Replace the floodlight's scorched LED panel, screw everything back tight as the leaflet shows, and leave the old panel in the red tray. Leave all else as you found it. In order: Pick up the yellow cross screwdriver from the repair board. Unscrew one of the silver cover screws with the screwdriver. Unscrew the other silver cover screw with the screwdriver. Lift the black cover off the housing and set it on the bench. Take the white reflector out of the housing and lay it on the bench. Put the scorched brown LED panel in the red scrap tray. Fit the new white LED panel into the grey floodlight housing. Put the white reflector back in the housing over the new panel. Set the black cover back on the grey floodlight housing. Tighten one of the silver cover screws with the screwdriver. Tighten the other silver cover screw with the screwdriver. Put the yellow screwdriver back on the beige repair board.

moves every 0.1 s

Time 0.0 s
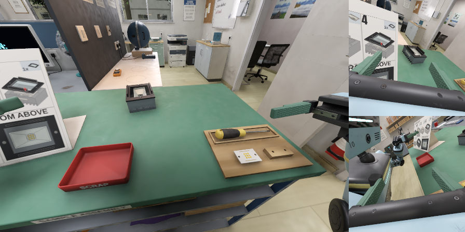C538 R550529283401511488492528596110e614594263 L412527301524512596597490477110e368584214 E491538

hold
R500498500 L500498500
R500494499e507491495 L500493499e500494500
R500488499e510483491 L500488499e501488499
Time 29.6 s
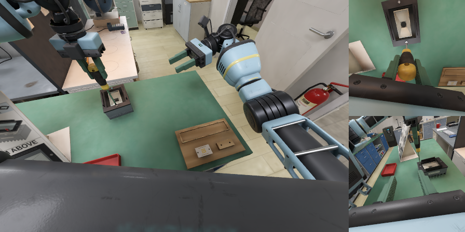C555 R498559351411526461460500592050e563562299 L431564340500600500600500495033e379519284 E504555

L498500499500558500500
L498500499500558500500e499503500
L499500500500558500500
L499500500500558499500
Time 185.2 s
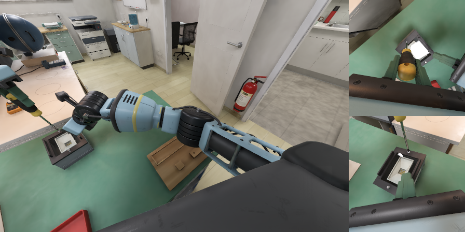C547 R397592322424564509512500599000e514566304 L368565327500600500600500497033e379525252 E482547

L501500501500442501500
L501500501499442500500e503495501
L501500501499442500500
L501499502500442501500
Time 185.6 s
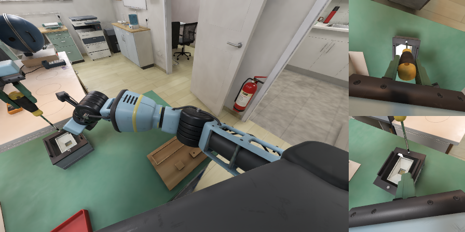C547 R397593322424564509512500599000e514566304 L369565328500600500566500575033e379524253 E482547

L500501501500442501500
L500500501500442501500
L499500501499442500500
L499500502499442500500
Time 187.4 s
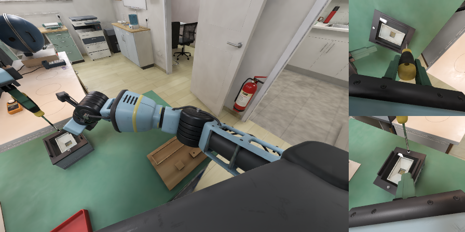C547 R397593322424564509512500599000e514567304 L368567329500600500418500557033e380524254 E482547

L501504499500557499500e499499499
L501504499500560499500e498501497
L501504499500560499500e498503497
L501503499500560499500
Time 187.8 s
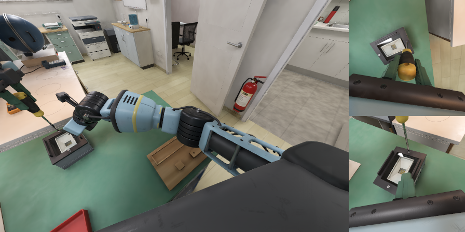C547 R397593322424564509512500599000e514567304 L368567328500600500491500600033e379524254 E482547

L500503498500560499500
L499503498500560499500
L499503498500560499500
L499503498500559499500
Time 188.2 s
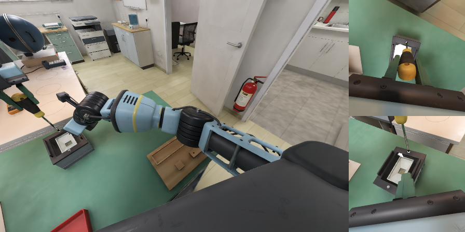C547 R397593322424564509512500599000e514567304 L368567328500600500573501569033e379525253 E482547

L498503498500558499500
L498503499500558499500
L498503499500557499500
L498503500500557499500
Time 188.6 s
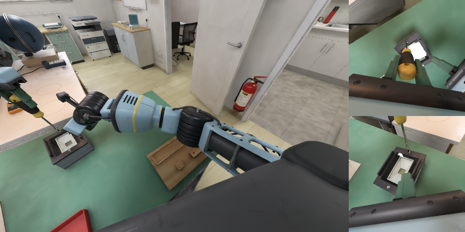C547 R397593322424564509512500599000e514567304 L368567327500600500599500490033e378526253 E482547

L498503500500557499500e500500499
L498503500500557499500
L498503501500557499500
L498503501500557499500
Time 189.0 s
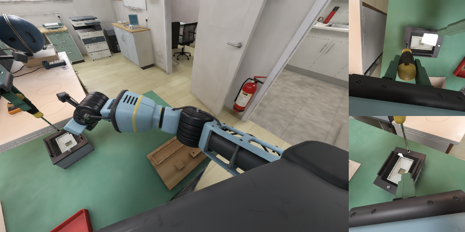C547 R397593322424564509512500599000e514567304 L367568327500600500566500425033e378527253 E482547

L499503501500557499500
L499503501500557499500
L500503502500557499500
L500503502500557499500
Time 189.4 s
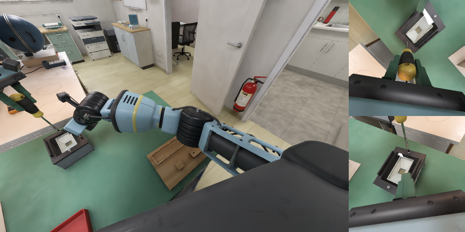C547 R397593322424564509512500599000e514567304 L367568328500600500476500403033e379527254 E482547

L500501501500544500500
L500497500500516500500
L499495499500486500500
L500495499500461500500
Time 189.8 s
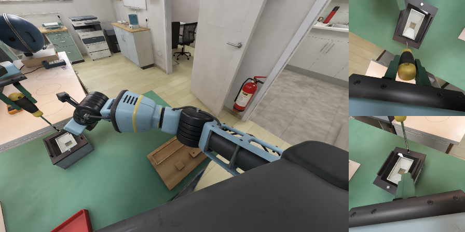C547 R397593322424564509512500599000e514567304 L367567328500600500451500413033e379527254 E482547

L501498499499447500500e501496499
L501500498499443500500
L500500498500442501500
L500499499500442501500
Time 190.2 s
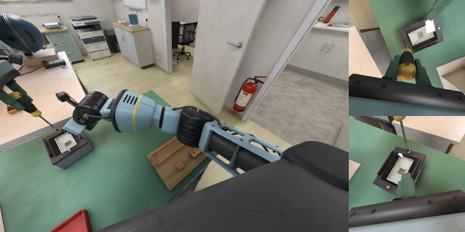C547 R397593322424564509512500599000e514566304 L367566327500600500531500405033e379526253 E482547

L502500499500442501500
L503501499499442501500
L502500499500442500500
L502500500500442500500e500496499
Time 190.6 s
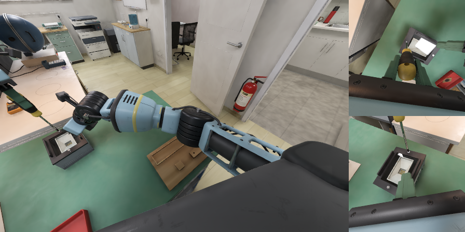C547 R397593322424564509512500599000e514566304 L368566327500600500593500463033e378526252 E482547

L501500501500442501500
L502499501499442501500
L502500501500442500500
L501500502500442501500
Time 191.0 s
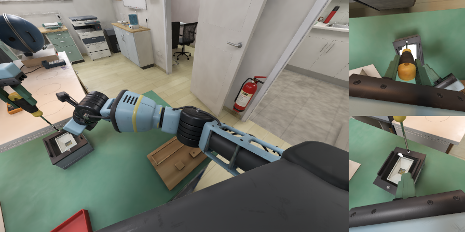C547 R397593322424564509512500599000e514567304 L368566327500600500588500548033e378525252 E482547

L500500502499442501500
L501499502499442500500
L500499501500442500500
L499500501500442501500
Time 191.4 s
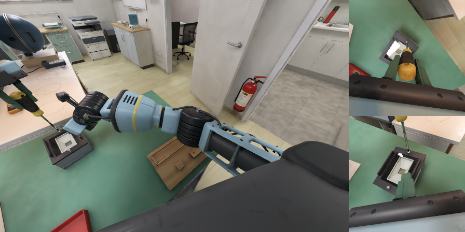C547 R397593322424564509512500599000e514567304 L369566328500600500520500598033e379524253 E482547

R500503500 L499500501500442501500e502494502
R499511500 L499500502499442501500
R498515500 L499499501499442500500
R499518500 L499502500499442500500
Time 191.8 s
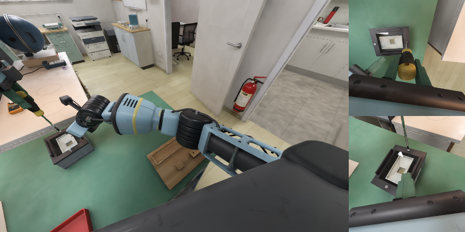C547 R396598323424564509512500599000e513569303 L368567329500600499437501578033e380524255 E482547

R499512500 L499499500500453501500
R500509500 L500499500500475501500
R500507500 L500500500500493500500
R500507500
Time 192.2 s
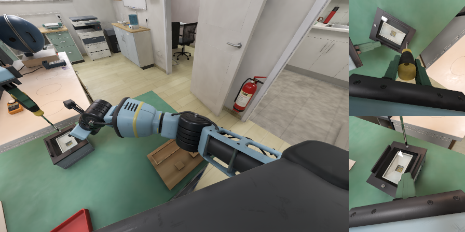C547 R396601323424564509512500599000e513570302 L368567329500600500410500544033e380523255 E482547

R500509500
L499501501500500500500
hold
hold
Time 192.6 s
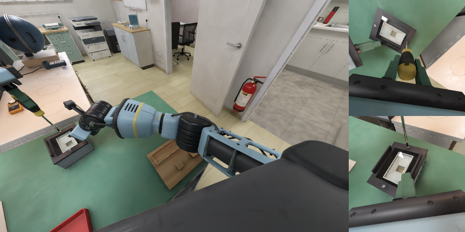C547 R395601323423563509512500599000e513571302 L367567329500600500410500544033e380524255 E482547

hold
L500499500
hold
L499500501500501500500
L498501502
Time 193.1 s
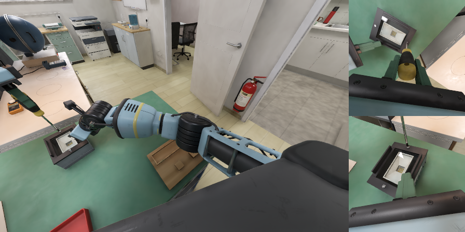C547 R395601322423563509512500599000e513571302 L368567329500600500410500545033e380524255 E482547

L499504502500502500500
L499506501500505500500
L499505501500523500500
L500503500500544499500
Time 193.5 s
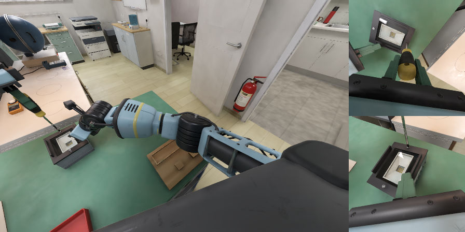C547 R395601323423563509512500599000e513571302 L367568330500600500419500558033e380525255 E482547

L500503500500554499500
L500503500500557499500
L500503500500557500500
L500503500501557500500
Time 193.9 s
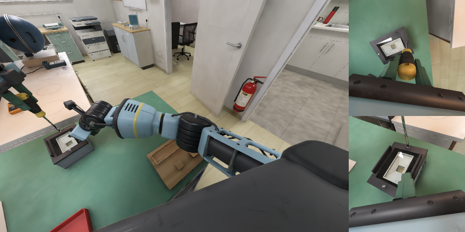C547 R395601323423563509512500599000e513571302 L368568329500600500488500599033e380525255 E482547

L499502500501557499500
L499502500500557499500
L499502500501557499500
L499502499501557499500
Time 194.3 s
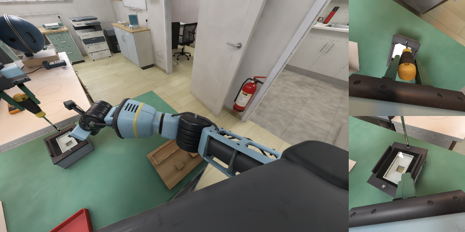C547 R395601322423563509512500599000e513571302 L368568329500600499567501574033e379526254 E482547

L498502499501557499500e497498497
L498502500500558499500
L498502501500557499500
L498502501500557499500
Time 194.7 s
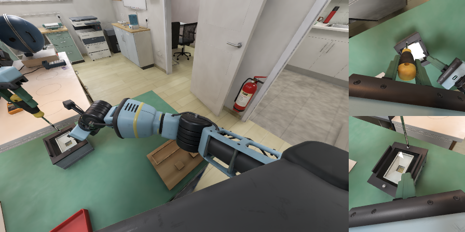C547 R395600322423563509512500599000e513571302 L368567328499600499600500498033e378525253 E482547

R501509502 L498502500501556499500
L498502500501556499500
L498502501500557499500
L498502502500557499500
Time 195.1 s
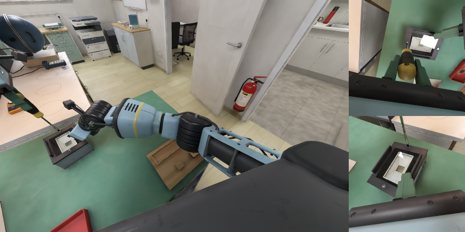C547 R396600322423563509512500599000e513571302 L367567328499600500565501424033e378527253 E482547

L498502503500557499500
L498502503500558499500
L499502502500558499500
L499502502500556499500
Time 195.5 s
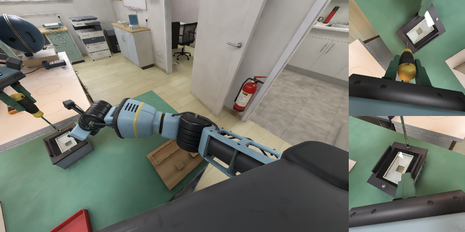C547 R396600322423563509512500599000e513571302 L367567328500600500486500401033e379527254 E482547

L499502502500544499500
L499502502500529499500
L499502501500522500500
L500502501500521500500
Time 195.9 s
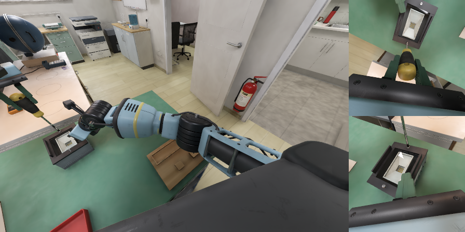C547 R396600322423563509512500599000e513571302 L366567329500600500444500417033e379528255 E482547

R499501501500500500500 L499501501500493500500
hold
hold
hold
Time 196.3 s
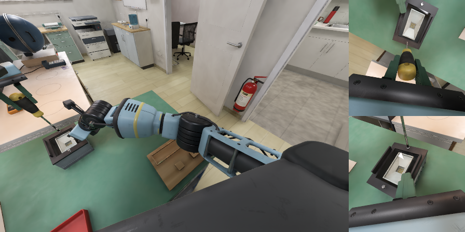C547 R396600322422562509512500599000e514571302 L367567328500600500445500416033e379528254 E482547

hold
R500490500 L499496500500500500500
R500481500 L499491500500498500500
R500484500 L501488500500485501500
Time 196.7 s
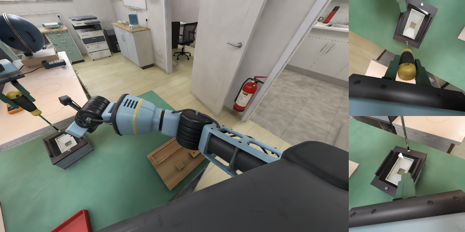C547 R396596322423563509512500599000e514569303 L366565328500600500446500416033e380527254 E482547

L503489499500471501500
L505491496500460500500
L508493493500454500500
L511496491500451500500e493487487
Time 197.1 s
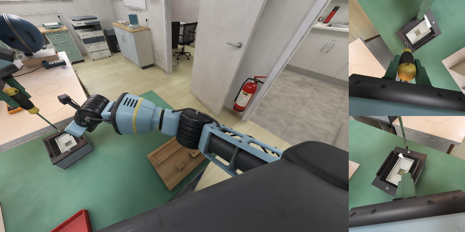C547 R396595322423563509512500599000e514568303 L369561326500600500508500400033e379525253 E482547

L512499490499450500500e495479485
L513500489499450500500e494486486
L513500489500450500500e492494487
L513501489500449500500e493497489
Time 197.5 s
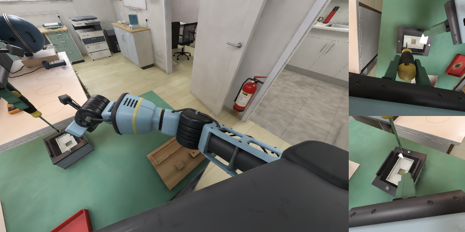C547 R396596322423563509512500599000e514568303 L375562322500600500574500433033e376520247 E482547

L513499489500449500500e495495489
L514500489499450501500e496495490
L513500488499450500500e496495491
L513499489500450500500
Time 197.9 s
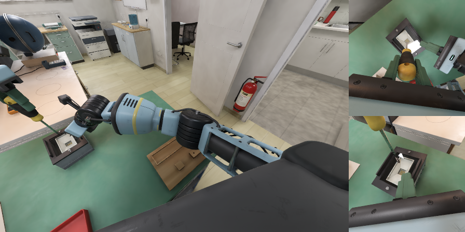C547 R396595322423563509512500599000e514568303 L381561317500600500600500502033e374517242 E482547

L513499489500449500500
L514499489500448501500
L514499489499448501500
L512500490499447500500e499493492
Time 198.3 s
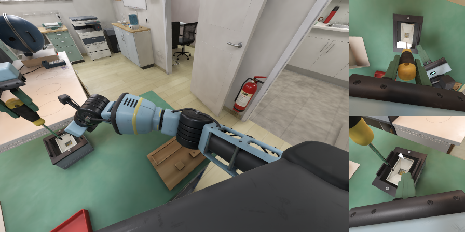C547 R396595322423563509512500599000e514568303 L387561312500600500570500572033e372515238 E482547

L511500491500447500500e499492491
L510499491500446500500e500492494
L510499492500445500500
L509500493500445501500
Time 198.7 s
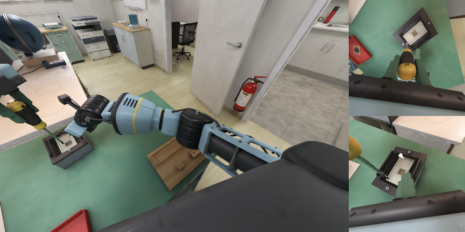C547 R396595322423563509512500599000e514568303 L391561309500600501495499600033e372512235 E482547

L508500494500446501500
L507500494499453500500
L506500495500462500500e502493498
L503500497500478500500e502493497
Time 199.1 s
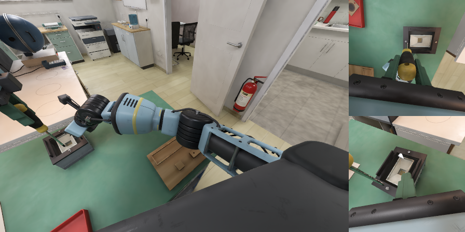C547 R396595322423563509512500599000e514568303 L394561306500600500440500580033e372509233 E482547

L501499499500492500500
hold
hold
hold
L501506500
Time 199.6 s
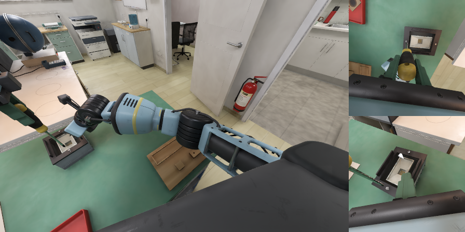C547 R396595322423563509512500599000e514568303 L394561306500600500434500575033e373508233 E482547

L502512499
L502513499
L501510499
L500508499500501500500
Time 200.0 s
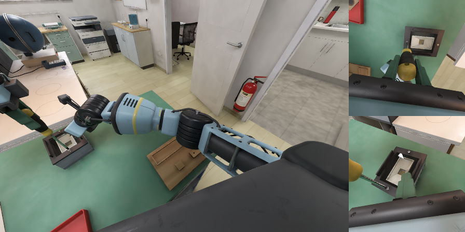C547 R396595322423563509512500599000e514568303 L395566306500600500434500575033e372510233 E482547

L500506500500506500500
L501503500500526499500
L501503499500547499500
L500503499500557499500
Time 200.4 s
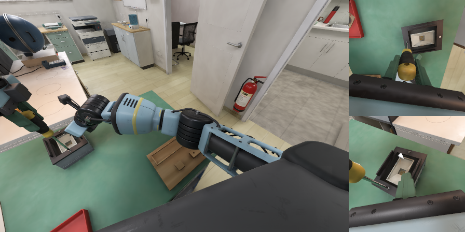C547 R396595322423563509512500599000e514568303 L395567306499600500466500594033e371512233 E482547

L500503498500560499500e497507500
L500503498500560499500
L499503498500560499500
L499503499500560499500e497506498
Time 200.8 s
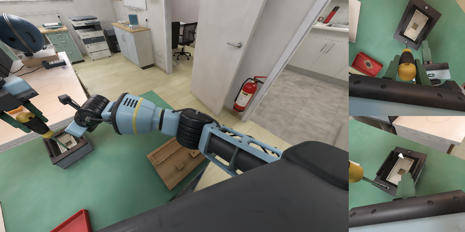C547 R396595322423563509512500599000e514568303 L395567305500600500552500585033e369516233 E482547

L498503499500560499500
L498503499500560499500
L498503500500560499500
L498503500500559500500e498505499
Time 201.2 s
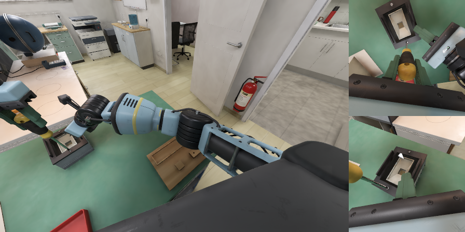C547 R396595322423563509512500599000e514568303 L395567304500600500599500513033e369518233 E482547

L498503500501558499500
L498503501501557499500
L498503502500557499500e499505501
L498503502500557499500
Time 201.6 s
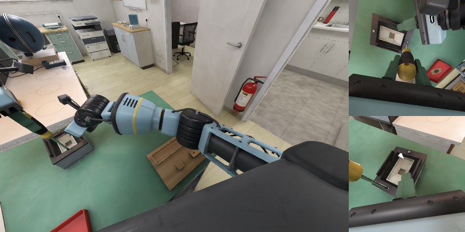C547 R396595322423563509512500599000e514568303 L394567304500600500575500434033e368520233 E482547

L498503502501557499500
L499503502501558499500e499503500
L499503502501558499500
L500503503501558499500
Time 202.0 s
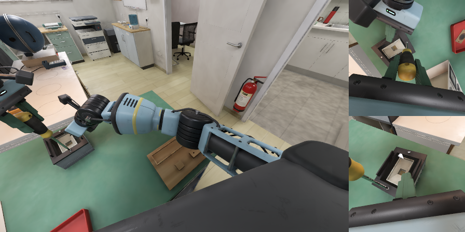C547 R395595322423563509512500599000e514568303 L393567305500600500498500400033e368522234 E482547

L500503503500558499500
L501503503501559499500e499505502
L501502502501560499500
L501502502501545499500
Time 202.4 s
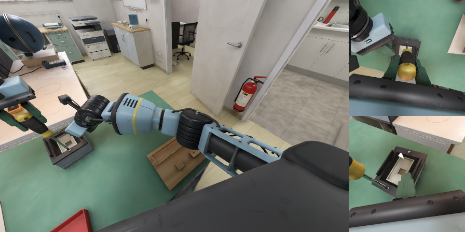C547 R396595322423563509512500599000e514568303 L394567306500600500429500429033e368524235 E482547

L500502502501521499500
L500502501
hold
hold
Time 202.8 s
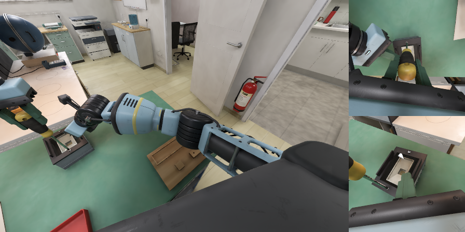C547 R396595322423563509512500599000e514568303 L394567306500600500412500453033e368524235 E482547

L500500500501496500500
L500496500501490500500
L500495499500475500500e500494498
L500496499500457500500e500493497
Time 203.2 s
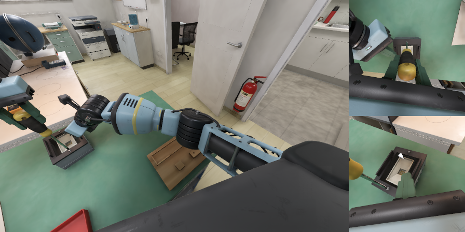C547 R396595322423563509512500599000e514568303 L394566306500600500422500437033e368523234 E482547

L500499498500446500500e500495498
L499501498500443500500
L500500498500442501500
Re500500501 L501500498500442501500e501494498
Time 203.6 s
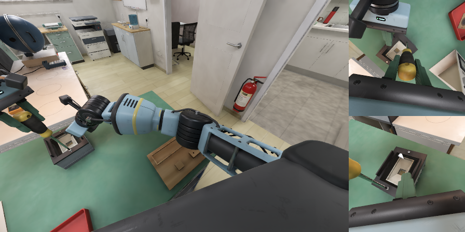C547 R395596323423563509512500599000e513568303 L393567305500600500484500401033e368523234 E482547

L501499499500442501500
L501500499500442500500
L501500499500442500500e501495498
L501500499500442500500
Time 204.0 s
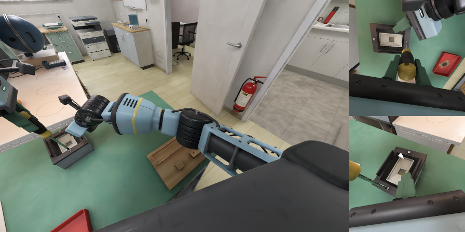C547 R396595322423563509512500599000e514568303 L394566304500600500573500432033e368520233 E482547

L502499500500442501500
L502499500500442501500e502492499
L502501500500442500500
L501500501500442500500
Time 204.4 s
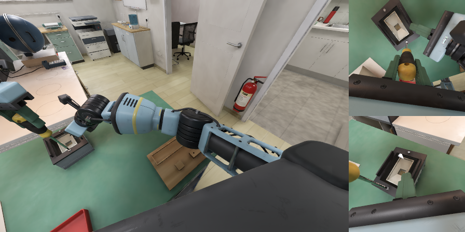C547 R395595322423563509512500599000e514568303 L395566304500600501599500513033e369517232 E482547

L501501501500442501500
L501499502500442501500e503492500
L501499501500442500500
L501500501500442500500
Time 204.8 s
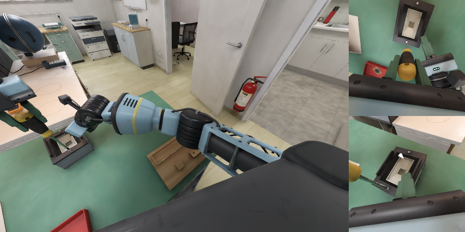C547 R396595322423563509512500599000e514568303 L395566305500600500554500584033e370515233 E482547

L500500502500442501500e504492501
L500500502500442501500
L500499502500442500500
L499499501500442500500
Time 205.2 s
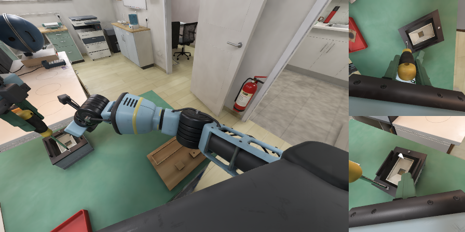C547 R396595322423563509512500599000e514568303 L395565305500600500470500595033e371512232 E482547

L499501501500457500500e503493500
L500500501500481500500
hold
L500500499500499500500
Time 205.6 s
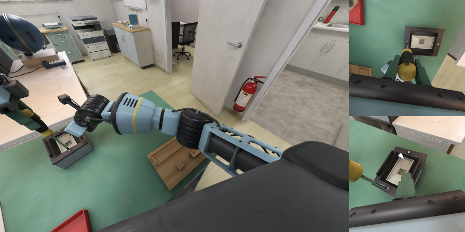C547 R396595322423563509512500599000e514568303 L395565306500600500436500577033e372510233 E482547

hold
hold
hold
L500504500500501500500
